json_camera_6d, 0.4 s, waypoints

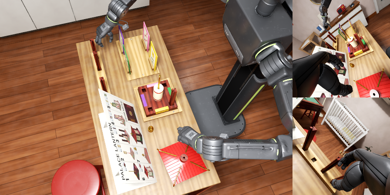R -202 -276 1325, 0 44 90, -88 42 -20, 35, tips 13 16 104, 20 63 105, 5 63 105, -8 34 56, -18 33 50. L 165 166 1048, -1 44 90, 61 71 -34, 49, tips 13 -8 104, 20 -71 106, 5 -70 105, -8 -34 56, -18 -33 50. Base. Camera 1296, 1 -44 -90
{"right": {"position": [-0.202, -0.276, 1.325], "rotation": [0.470, 0.791, -0.392, -0.883, 0.423, -0.204], "gripper": 0.035, "thumb": [0.013, 0.016, 0.104], "index": [0.020, 0.063, 0.105], "middle": [0.005, 0.063, 0.105], "ring": [-0.008, 0.034, 0.056], "little": [-0.018, 0.033, 0.050]}, "left": {"position": [0.165, 0.166, 1.048], "rotation": [0.789, -0.547, 0.278, 0.614, 0.712, -0.342], "gripper": 0.049, "thumb": [0.013, -0.008, 0.104], "index": [0.020, -0.071, 0.106], "middle": [0.005, -0.070, 0.105], "ring": [-0.008, -0.034, 0.056], "little": [-0.018, -0.033, 0.050]}, "base": [0.000, 0.000, 0.000]}

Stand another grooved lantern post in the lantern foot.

{"right": {"position": [-0.284, -0.307, 1.357], "rotation": [0.288, 0.862, -0.417, -0.957, 0.257, -0.130], "gripper": 0.035, "thumb": [0.013, 0.015, 0.104], "index": [0.020, 0.063, 0.105], "middle": [0.005, 0.063, 0.105], "ring": [-0.008, 0.034, 0.056], "little": [-0.018, 0.033, 0.049]}, "left": {"position": [0.165, 0.166, 1.048], "rotation": [0.789, -0.548, 0.277, 0.614, 0.712, -0.341], "gripper": 0.050, "thumb": [0.013, -0.008, 0.104], "index": [0.020, -0.071, 0.106], "middle": [0.005, -0.069, 0.105], "ring": [-0.008, -0.034, 0.056], "little": [-0.017, -0.033, 0.051]}, "base": [0.000, 0.000, 0.000]}
